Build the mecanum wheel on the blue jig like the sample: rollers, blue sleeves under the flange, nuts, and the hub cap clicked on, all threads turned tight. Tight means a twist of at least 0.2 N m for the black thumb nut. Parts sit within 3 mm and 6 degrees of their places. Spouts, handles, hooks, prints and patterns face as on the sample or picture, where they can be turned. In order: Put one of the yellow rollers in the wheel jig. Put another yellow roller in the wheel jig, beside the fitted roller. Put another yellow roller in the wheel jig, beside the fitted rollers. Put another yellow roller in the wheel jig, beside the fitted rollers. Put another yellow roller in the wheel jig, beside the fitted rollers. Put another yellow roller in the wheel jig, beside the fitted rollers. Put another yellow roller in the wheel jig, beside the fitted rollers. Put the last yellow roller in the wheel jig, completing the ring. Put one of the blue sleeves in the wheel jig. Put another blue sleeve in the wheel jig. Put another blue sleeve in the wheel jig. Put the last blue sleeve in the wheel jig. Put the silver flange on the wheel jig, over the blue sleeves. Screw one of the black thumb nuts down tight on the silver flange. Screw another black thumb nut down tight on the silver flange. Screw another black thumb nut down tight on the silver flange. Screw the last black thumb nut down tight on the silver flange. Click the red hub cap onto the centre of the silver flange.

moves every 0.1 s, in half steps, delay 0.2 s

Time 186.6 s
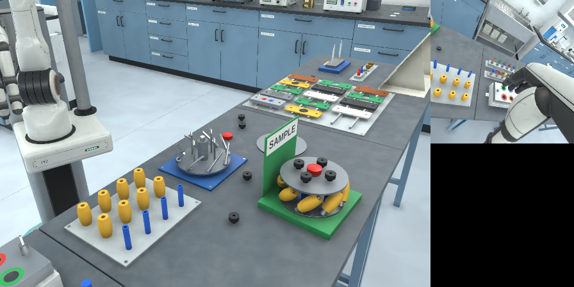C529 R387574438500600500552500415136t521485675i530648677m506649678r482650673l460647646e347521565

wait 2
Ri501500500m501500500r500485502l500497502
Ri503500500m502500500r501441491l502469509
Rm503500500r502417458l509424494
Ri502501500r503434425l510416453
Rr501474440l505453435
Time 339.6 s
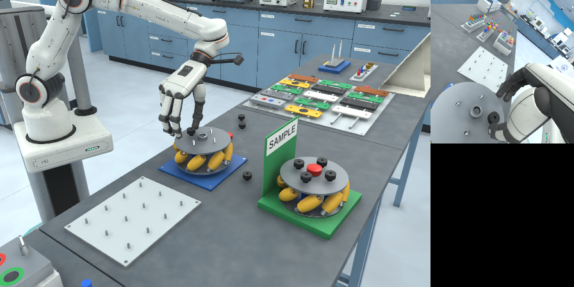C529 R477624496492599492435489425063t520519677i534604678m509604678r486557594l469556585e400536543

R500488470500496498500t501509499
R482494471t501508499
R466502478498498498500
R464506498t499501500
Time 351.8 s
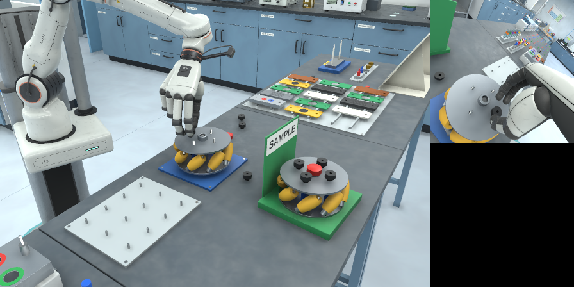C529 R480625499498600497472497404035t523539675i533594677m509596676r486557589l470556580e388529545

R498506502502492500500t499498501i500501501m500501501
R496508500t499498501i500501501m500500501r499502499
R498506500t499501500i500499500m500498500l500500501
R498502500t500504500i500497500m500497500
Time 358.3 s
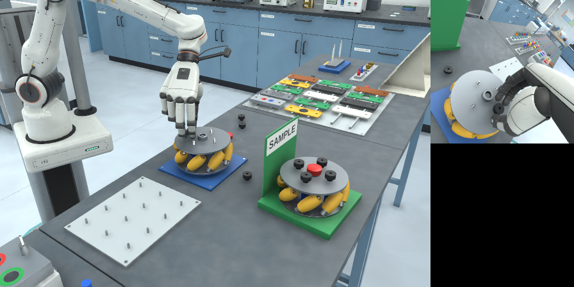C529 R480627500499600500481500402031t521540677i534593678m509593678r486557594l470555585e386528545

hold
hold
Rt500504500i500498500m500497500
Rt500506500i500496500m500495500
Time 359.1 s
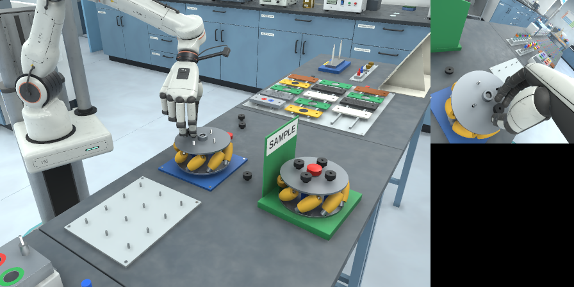C529 R481627500500600499482499402023t521543678i534588678m509587678r486557594l470555585e385527545

Ri500495500m500501500
R498500500502504500500i500498500
R498500500502520500500t501513497i499496498m500494497r500501498l500500499
R498500500500536500500t502523493i497491496m500488495r500500496l501500496
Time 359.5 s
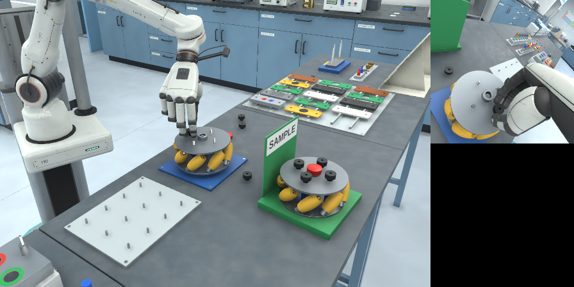C529 R480627500500600500481500402021t521541677i534583678m509584678r486557594l470555585e385527545

R498500500500544500500t503526492i497489496m499487495r500500496
R496498500500546500500t504528491i497488496m499487495r500500496l501501496
R496498500500546502500t506530490i498486495m499485494r500500496l501501496
R496498500500546502500t507527491i498489496m499486494r500501496
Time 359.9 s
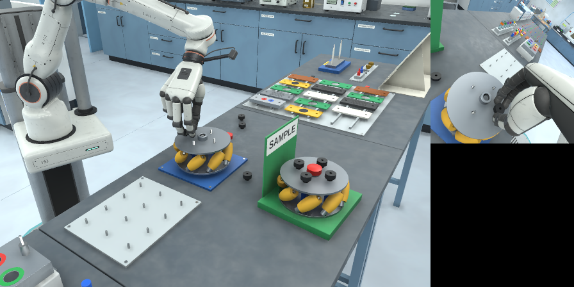C529 R481627500500600500456500410016t519544676i533582677m509582677r486557589l470555581e391530544

R494498500502546500500t510530490i497488496m499484493r500501496l500501497
R494498502502548500500i497489496m499483492r499501496l500501497
R496498502500548500500t513530490r499501496l500501497
R496498502500546500500t515530490l500501497
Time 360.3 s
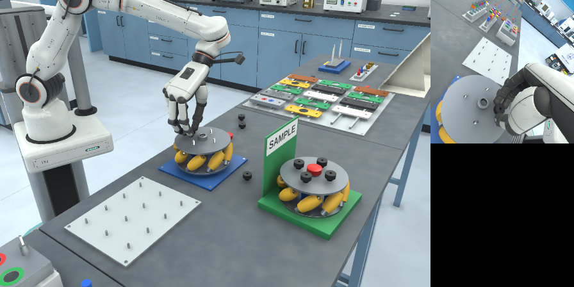C529 R480627500500600500428500431015t515545676i534580677m509582678r486557584l470557576e400536542

R496498502502546500500
R496498502502546500500t517529490r500502498l500501498
R496498502502542500500
R496498502502536500500t519529490i496488495r500502499
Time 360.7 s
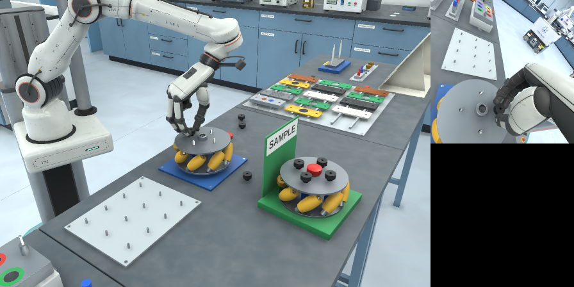C529 R480627500500600499409500459014t513546675i534580677m510583678r486558581l469558573e408542539

R498498498500526500500
R498498496500518500500t520528490i496485494r499502499
hold
hold
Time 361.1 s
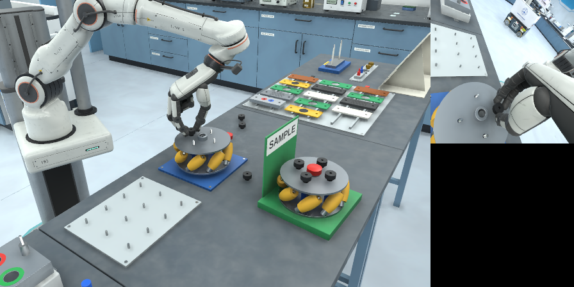C529 R480627501499600499402499481013t513547675i534583678m509580677r486560580l469559572e412547535

R498496496t515522493i497488495m499490495
Rt506507499i499496499m500497499
R498496496500502498500t500499500i500501500m500501500r500499500
Rt501499500i500501500
Rt501498500i500502500m500501499
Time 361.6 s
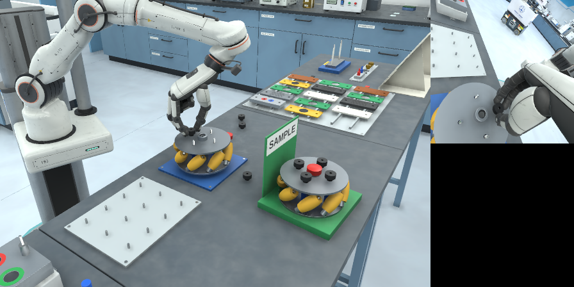C529 R480627501499600500401499483015t513546675i534583678m509581677r485561579l469559572e412547535

Rt502498500i500502500m500502500r500501500
R498496498500500500500t503495500i500507500m500507500r500500502l500499502
R498496498t506494501i499507500m500511500r500499502
Rt506496501r500497508l500499506
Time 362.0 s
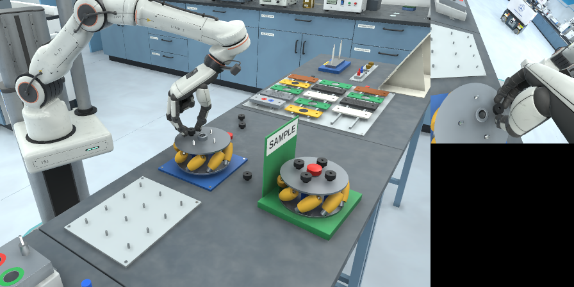C529 R480627500500600500401500484021t513543675i534586678m509584677r486561579l469559572e412547535

Rt505500501m500504501r500498506l502496506
Rm500500501l501498507
Rr500500503l501499506
R496500502t501501500r500500503
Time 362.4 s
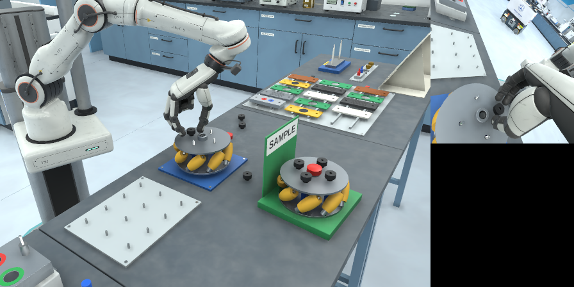C529 R480627500500600500401500484033t520539676i533593678m509594678r486558587l469555579e412547534

Rr500500503
Rr500500503l501500501
Rr500500503
hold
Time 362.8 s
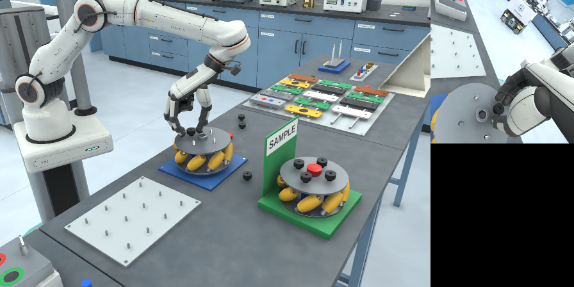C529 R480627500500600500401500484031t521540676i533593678m509593678r486558591l470555584e412547535

R498484500t500499500i500502500m500501500r500499502
R500460498500498500500
R508448493500488500500i500501500
R519452487500474500500
R529462482498466500500
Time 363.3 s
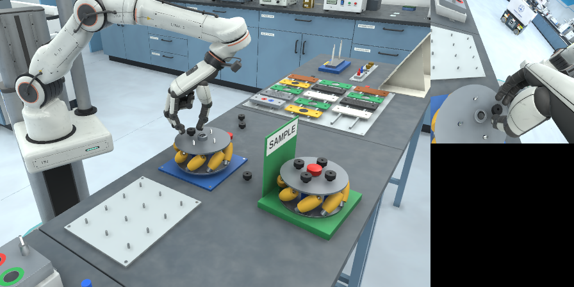C529 R480623500500600500401500483033t521539677i533594678m509594678r486557594l470555584e412547535

R533466480498462500500
R533474480498462500500
R533484480498460500500
R533492480498460500500
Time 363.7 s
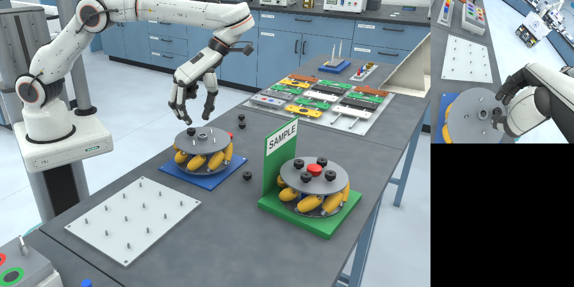C529 R486614496499600500408499461034t521539677i533594678m509594678r486557594l470555584e414548536

R533500482498462498500
R533504480498462498500
R533508480498462498500
R533508480498462498500
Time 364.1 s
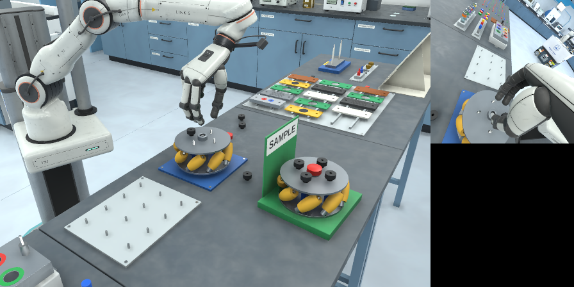C529 R494613492498600499423498436034t521539677i533594678m509594678r486557594l470555584e415549537

R533510482498460496500
R533512482500460496500
R533514482500462498500
R533518480498462498500
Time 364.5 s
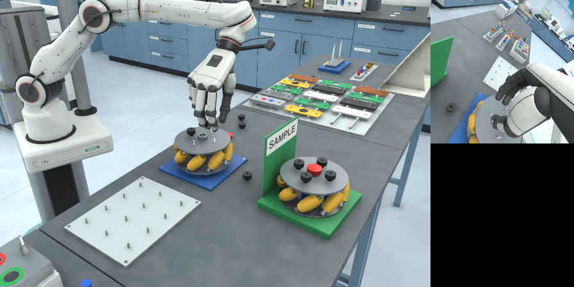C529 R501615487498600498445498417034t521539677i533594678m509594678r486557594l470555584e414549537

R533520480498462496500
R531522480498462496500
R531530480498462496500
R533540480500460496500
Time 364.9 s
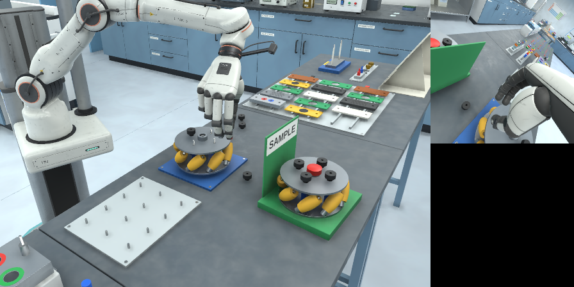C529 R509619482498600498471497404034t521539677i533594678m509594678r486557594l470555584e413547537

R533550480500460498500
R531556480500462498500
R529564482500464496500
R523560486500474496500
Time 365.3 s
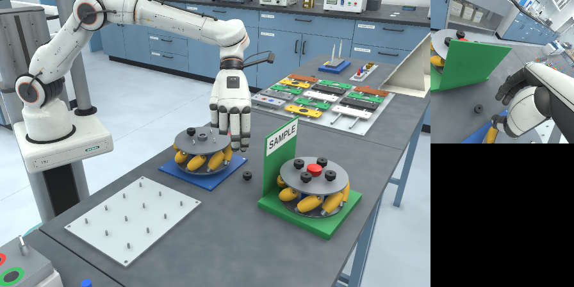C529 R516628478499600497500497400034t521539677i533594678m509594678r486557594l470555584e412547535

R512552493500486496500
R502536498
hold
hold
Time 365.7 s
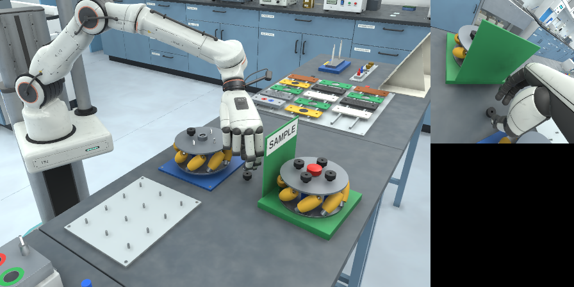C529 R522641474499600497520497402034t521539677i533594678m509594678r486557594l470555584e413549533

hold
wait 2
R498498500
hold
hold
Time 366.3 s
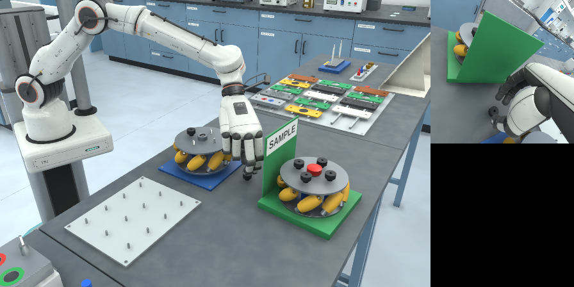C529 R522643474501600497520497402034t521539677i533594678m509594678r486557594l470555584e413549533

hold
R498514500
R498530500498498500500
R496534500
R496526502
R496514502
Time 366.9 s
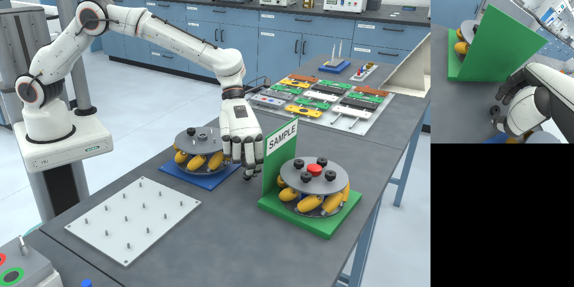C529 R522646474500600497520497402034t521539677i533594678m509594678r486557594l470555584e414550533

hold
R498496500
hold
Rt500503500i500497500m500497500
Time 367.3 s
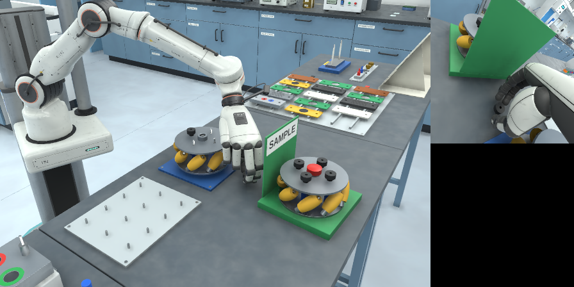C529 R522650474500600496521496402034t521539677i533594678m509594678r486557594l470555584e415551532

Rt500505500i500495500m500494500
Ri500495500
Rt500504500i500495500m500494500
Rt500504500i500495500m500494500
Rt500504500i500495500m500494500
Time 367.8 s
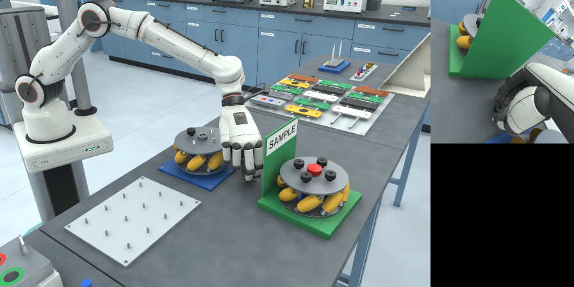C529 R522650474500600496521496402024t521544677i533589678m509588678r486557594l470555584e415551532

Rt500499500i500495500m499500499
Rt500503499i500498499m499497498
Rt501510498i499497499m499494498r500501497l500501498
Rt501514496i499497498m500493498r500500496l501500496
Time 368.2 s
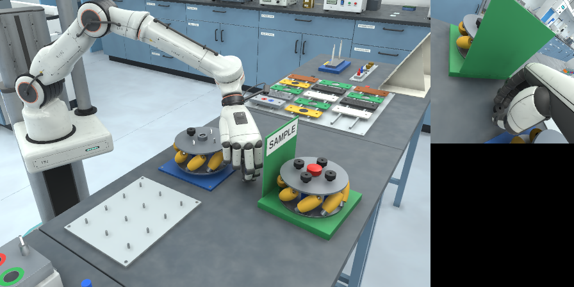C529 R522650474501600496521496402020t521543677i534584679m509585678r486557594l470555584e415551532

R498494500t501513497i499496499r500500496l501501496
R498474500i499495499r500500496l501501496
R496450500r500500496l501501496
R492428503500498498500i499494498r500501496l500501497
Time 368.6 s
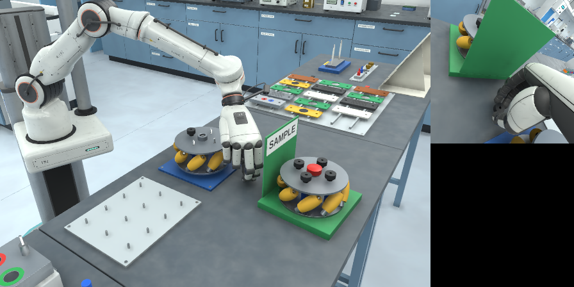C529 R522650474500600496521496402017t522546677i534585678m509584678r486557590l470556580e415551532

R486420503502494500500r500501496l500501497
R472410506500486500500r500501496l500501497
R459410511500476500500r499501496l500501497
R445418516500468500500r499501497l500501497
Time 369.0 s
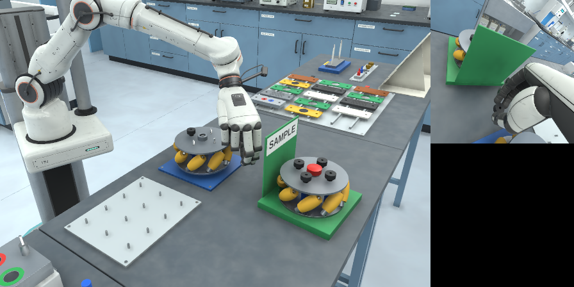C529 R520634475501600497524496403017t522545677i533584678m509584678r486558584l470558576e410546533

R439432516500464502500t500514496i499494498m500493497r499502498
R437448516502464500500t500516496i499493498m500492497r500502498l500501499
R437460516502464500500t500516495r500502499
R437466516500464500500r500502499
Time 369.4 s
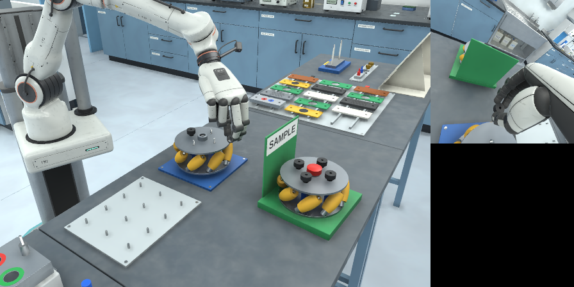C529 R509618478502600496547496412017t521545677i534584678m509584678r486559580l469559573e393532536

R437470516500464500500
R437480516502464502500
R437494516502464502500
R441514516502464500500
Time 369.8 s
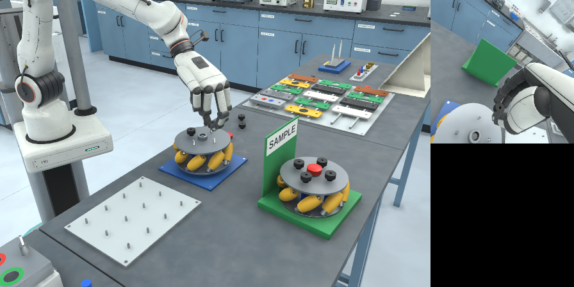C529 R495612482503600496569495428017t521546676i534584678m509585679r486561580l469560572e375524540

R447530514502468500500
R464540506502480502500
R484540501
R496526500
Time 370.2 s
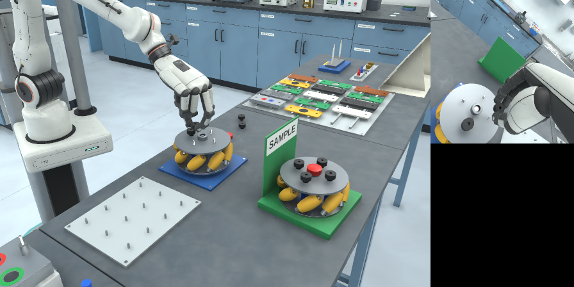C529 R484616485503600497585496448017t521546676i534584678m509585679r486561580l469560572e363521543

R498510502502500500500t501511497i499495498m499493497
hold
hold
R496504500498500498500
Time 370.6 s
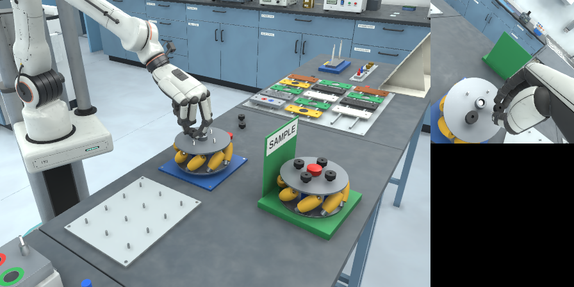C529 R483621485503600498586497449017t521546677i534584678m509584679r486561580l469560572e363521542

R496514502496500498500
R496518504496500498500
R498514502
R498506500
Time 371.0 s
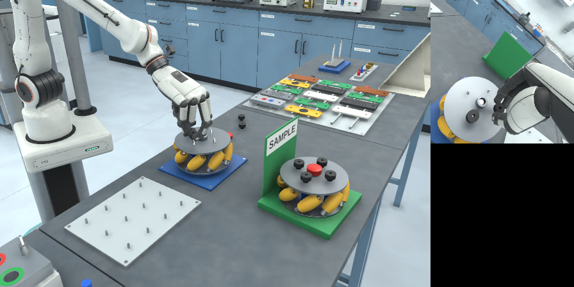C529 R483623486504600496586495449017t521546677i534584678m509584678r486561580l469560572e363521542

R498502500
hold
hold
R496504500500506500500
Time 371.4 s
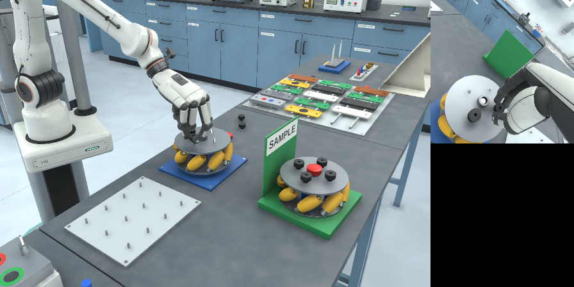C529 R483624486504600496586494449017t521546677i534584678m509584678r486561580l469560572e363521542

R498508500500514500500
R498508500500518500500t500512497
R498504502500522500500t500514496i499494498m500493497
R498500502500528500500t501515496i499493498m500492497
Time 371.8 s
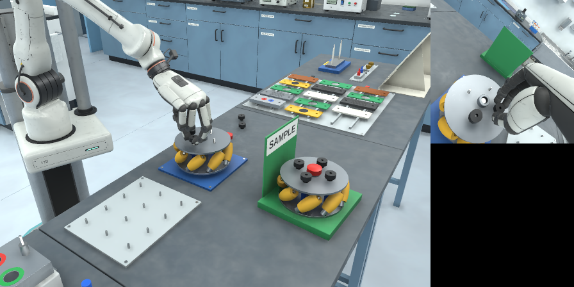C529 R483626486503600496582495444017t521546677i534584678m509584678r486561580l469560572e364521542

R498500502500532500500t502515496
R498500502500534500500i498493498m499490496
R498500500500534500500
R498500500500534502500
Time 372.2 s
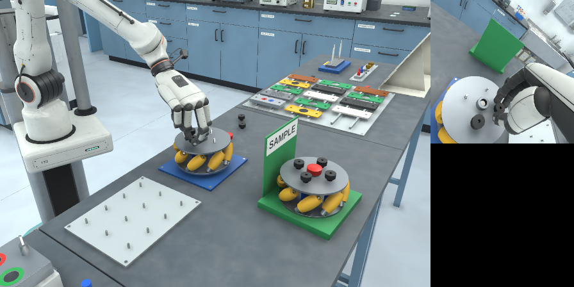C529 R483626486503600495568495427017t520546676i534584678m509585679r486561580l469560572e365522543

R498500500498534502500
R498500500498534500500
R498500502500530500500
R498500500500522502500
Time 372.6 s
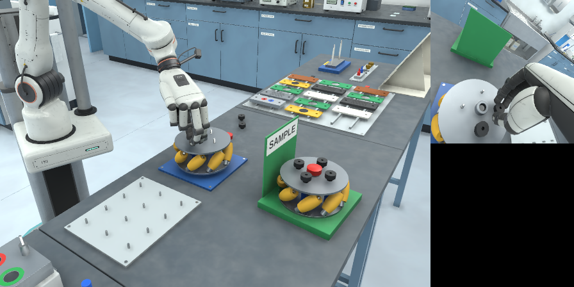C529 R483626486502600494548494412017t520546676i533584678m508584678r486561580l469560572e370522543

R498500500500514502500
R498500502500508500500
Rt502511497i499495498m500493497
Rt502512497i499494498
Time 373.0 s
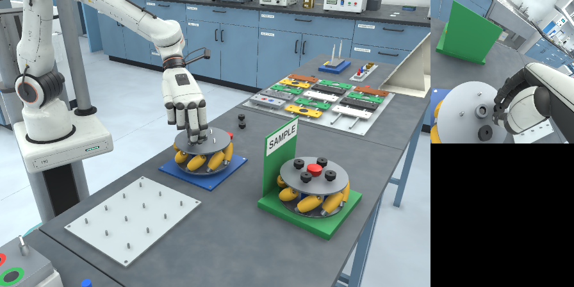C529 R483626486501600494534494406017t520546676i533584678m508584678r486561580l469560572e374523543

Rt502514496i499493498m500492497
Rt501511497i499494498m500493497
Rt500504499i500498499m500498499
R498498498t500499500i500501500m500501500
Rt500498500i500501500m500501500
R500496496t500498500i500502500m500502500
R501494492498500498500t500498500i500503500m500502500
R503494490496500498500t501495500i500506500m500507500r500499502l500499502
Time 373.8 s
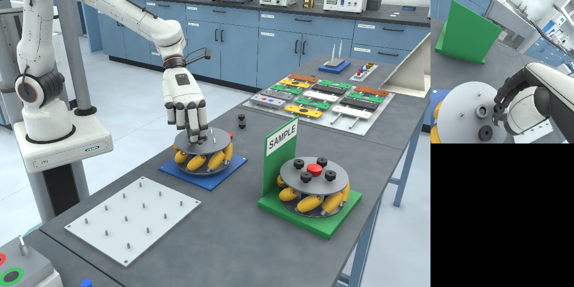C529 R483626485500600494533494406021t520544677i534586678m509586679r486561580l469560572e374524543

R505492490496500496500t501490499i500511500m500511499r500500505
R507492487t502485499i500515500m500515499r500498505l501497507
R505492488498500496500t502486499r500495506l502496506
R507492489496500496500t501493500r500497506l501498507
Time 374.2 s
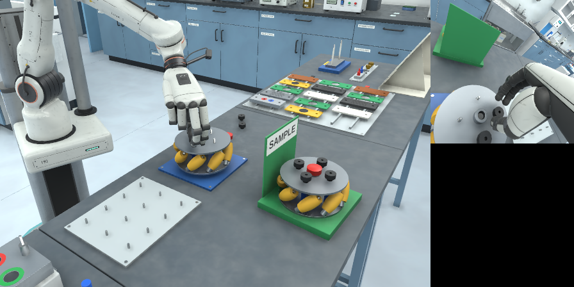C529 R485625483502600492533492406041t520533676i534596678m509596678r486560583l469559574e375524543

R515492491496498498500t500502500r500498505l501500505
R525494488498494500500t500505500
R523498482500494500500r500500503l500500502
R516500475500494498500t500507500
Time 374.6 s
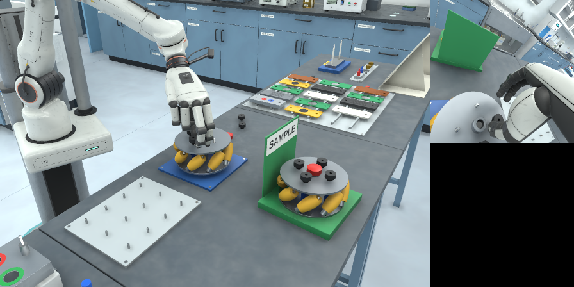C529 R488623481503599490534489407059t522523676i534604678m509604678r486556591l470556583e376524542

R502502472500494498500t500509500r500501502
R490504469500494498500t501514500
R480506469498494498500t500519499
R470508474498494500500t496523498
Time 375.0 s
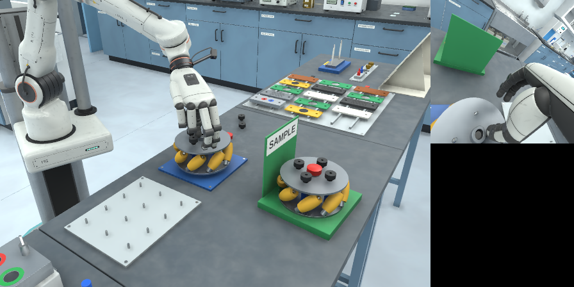C529 R491623477504600491539491408068t523515677i534604678m509604678r486557593l469556584e379525540

R463506486498492500500t490515498
R460504499498492500500
R471500514498492500500t490497500
R484498523498492500500t493494501
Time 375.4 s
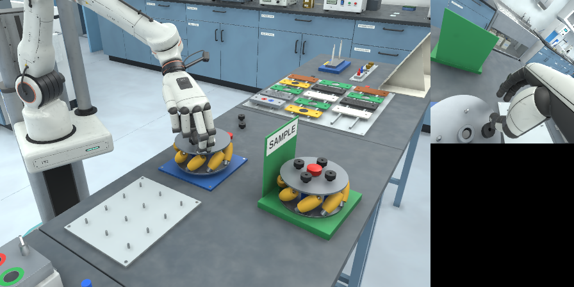C529 R486624473505600491542490410042t524541675i534604678m509604678r486557593l469556584e375524540

R498498528500492500500t496492501
R508500528500494500500t501490502
R520500525500494500500t504489502
R528498522500494500500t508490502
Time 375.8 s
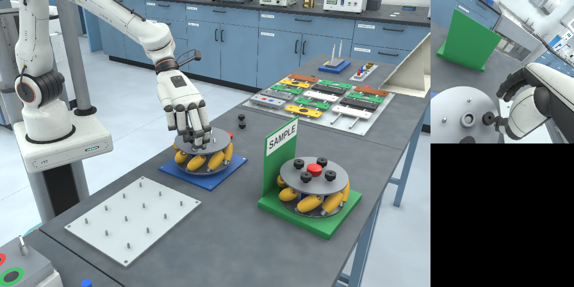C529 R484624478505599491547489412045t512538675i534604678m509604678r486557593l469556584e370523542

R533498512500494500500t512494501
R532498498500496498500t515501501
R527498484502496498500t512506500
R516500477502494498500t507509500
